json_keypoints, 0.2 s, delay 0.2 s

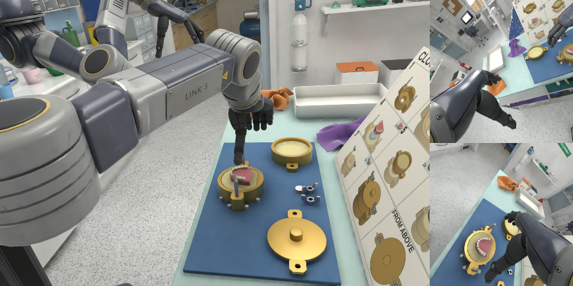R 528 -148 120, 0 0 -100, 50 87 0, 96, tips 15 -26 115, 21 119 116, 4 119 118, -13 118 115, -28 110 98. L 460 181 262, 0 0 -100, -98 17 0, 96, tips 15 12 123, 21 -106 124, 4 -106 125, -13 -107 122, -28 -104 102. Base. Camera 365 -688 433, 16 87 -47, 97 -24 -11
{"right": {"points": [528.1, -147.7, 240.2, 499.0, -197.9, 120.2, 557.0, -97.4, 120.2], "thumb": [15.1, -26.3, 114.9], "index": [21.0, 119.1, 115.7], "middle": [4.1, 119.0, 117.7], "ring": [-12.5, 118.0, 114.8], "little": [-27.7, 110.1, 98.2]}, "left": {"points": [459.5, 181.2, 382.0, 402.4, 191.0, 262.0, 516.6, 170.9, 262.1], "thumb": [15.1, 12.0, 123.1], "index": [21.1, -105.7, 124.2], "middle": [4.0, -106.2, 125.3], "ring": [-12.6, -106.9, 121.5], "little": [-28.1, -104.4, 102.2]}, "base": [0.0, 0.0, 0.000]}

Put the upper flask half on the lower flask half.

{"right": {"points": [574.6, -119.8, 241.9, 524.8, -150.4, 122.2, 623.0, -88.6, 121.7], "thumb": [15.1, -18.2, 119.6], "index": [20.9, 110.3, 121.3], "middle": [4.1, 110.7, 122.8], "ring": [-12.5, 111.6, 118.8], "little": [-28.5, 108.3, 99.0]}, "left": {"points": [459.6, 181.3, 382.0, 402.5, 191.1, 262.0, 516.7, 170.9, 262.0]}, "base": [0.1, 0.0, 0.000]}
